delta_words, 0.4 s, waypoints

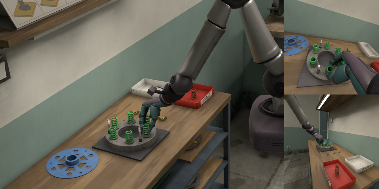R -55 895 1530, -28 94 -20, -57 1 82, 18, tips 15 28 125, 24 61 126, 6 61 125, -10 43 56, -22 42 51. Camera 1815, -4 44 89, 100 8 0

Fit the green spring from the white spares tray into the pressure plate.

R up 3 open 2t500498500i500502500m500502500r500500500l501499500
